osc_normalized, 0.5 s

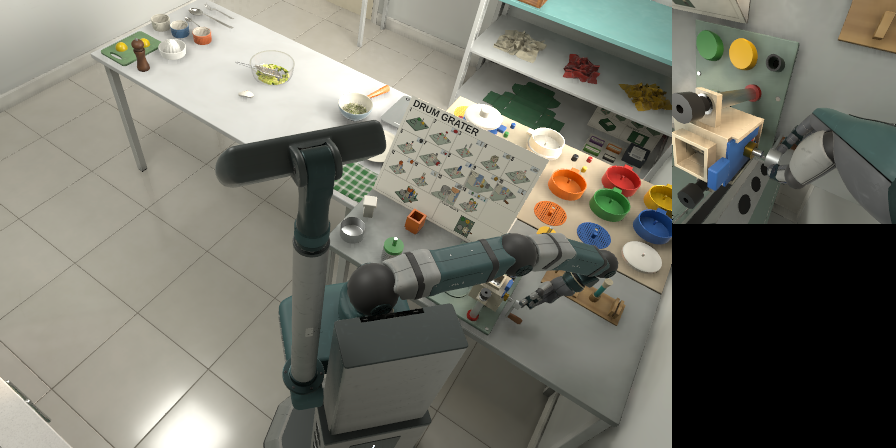R 102 -488 938, -19 95 -24, 18 -21 -96, 10, tips 15 29 124, 16 63 125, 7 45 63. Base. Camera -472 267 2150, 60 -19 -78, -21 -98 7

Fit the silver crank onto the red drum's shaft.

[0.038, 0.044, 0.002, -0.021, 0.009, -0.008, 1.00, 0.000, 0.000, 0.000, 0.000, 0.000, 0.000, 0.000, 0.000, 0.000, 0.000, 0.000, 0.000]
